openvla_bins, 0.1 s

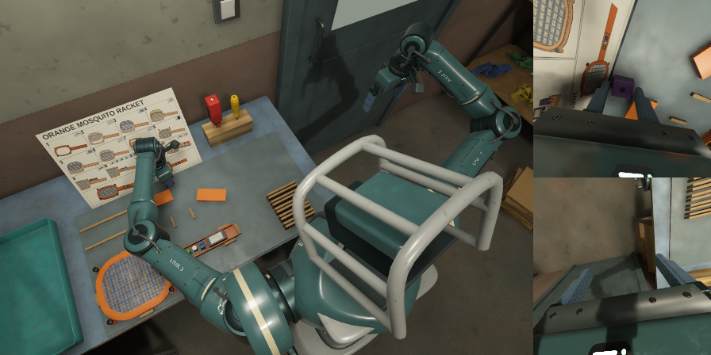R 353 -236 880, -3 45 89, -88 42 -25, 110. L -365 6 1052, -3 46 89, 60 72 -35, 44. Base. Camera 989, 3 -46 -89

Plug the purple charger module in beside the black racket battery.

128 128 128 128 128 128 255 128 128 128 128 128 128 9 128 128 128
